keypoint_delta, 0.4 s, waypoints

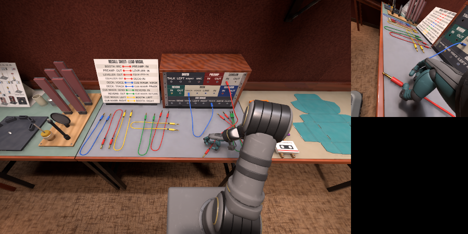R 188 680 376, -21 95 -23, -75 0 67, 13, tips 14 21 91, 14 58 92, 5 37 63. Base. Head 0 49. Camera 711, 0 75 66, 100 0 0

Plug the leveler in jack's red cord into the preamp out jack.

R491535489504501497497501502t499500500i500500500m500500500 B500500500
